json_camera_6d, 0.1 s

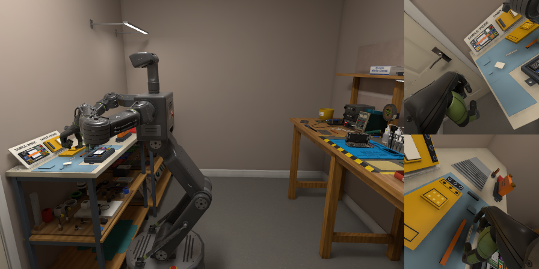R -710 106 1608, 0 97 25, 0 -25 97, 34, tips 15 13 110, 15 81 111, 6 43 74, -10 40 66, -21 39 60. L -638 76 1247, 1 97 25, 100 0 -6, 10, tips 17 -29 107, 18 -65 108, 6 -44 74, -10 -40 66, -22 -39 59. Base. Camera 518, -1 -97 -25
{"right": {"position": [-0.710, 0.106, 1.608], "rotation": [-1.000, 0.002, 0.005, 0.004, -0.252, 0.968], "gripper": 0.034, "thumb": [0.015, 0.013, 0.110], "index": [0.015, 0.081, 0.111], "middle": [0.006, 0.043, 0.074], "ring": [-0.010, 0.040, 0.066], "little": [-0.021, 0.039, 0.060]}, "left": {"position": [-0.638, 0.076, 1.247], "rotation": [0.055, -0.253, 0.966, 0.998, 0.002, -0.056], "gripper": 0.010, "thumb": [0.017, -0.029, 0.107], "index": [0.018, -0.065, 0.108], "middle": [0.006, -0.044, 0.074], "ring": [-0.010, -0.040, 0.066], "little": [-0.022, -0.039, 0.059]}, "base": [0.000, 0.000, 0.000]}

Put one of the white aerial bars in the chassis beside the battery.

{"right": {"position": [-0.709, 0.112, 1.610], "rotation": [-1.000, 0.016, -0.009, -0.013, -0.253, 0.967], "gripper": 0.034, "thumb": [0.015, 0.013, 0.110], "index": [0.016, 0.081, 0.111], "middle": [0.006, 0.043, 0.075], "ring": [-0.010, 0.040, 0.066], "little": [-0.021, 0.039, 0.060]}, "left": {"position": [-0.638, 0.076, 1.247], "rotation": [0.055, -0.253, 0.966, 0.998, 0.003, -0.056], "gripper": 0.010, "thumb": [0.017, -0.029, 0.107], "index": [0.018, -0.064, 0.108], "middle": [0.006, -0.044, 0.075], "ring": [-0.010, -0.040, 0.065], "little": [-0.021, -0.039, 0.059]}, "base": [0.000, 0.000, 0.000]}
